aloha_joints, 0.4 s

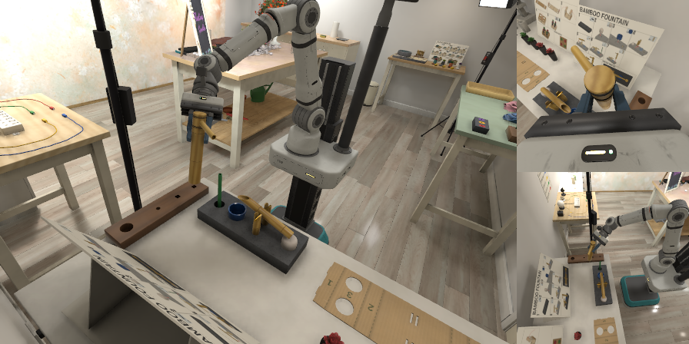R joints 19 15 105 70 46 73, 663 -45 303, 67 48 -57, 63 -77 8, 33. Torso joints 488. Base. Camera 1109 433 647, -70 -44 -56, -58 81 10
[0.325, 0.266, 1.837, 1.219, 0.797, 1.279, 0.30, 0.488, 0.000, 0.000, 0.000]

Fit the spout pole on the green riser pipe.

[0.332, 0.245, 1.752, 0.964, 1.068, 1.347, 0.20, 0.488, 0.000, 0.000, 0.000]
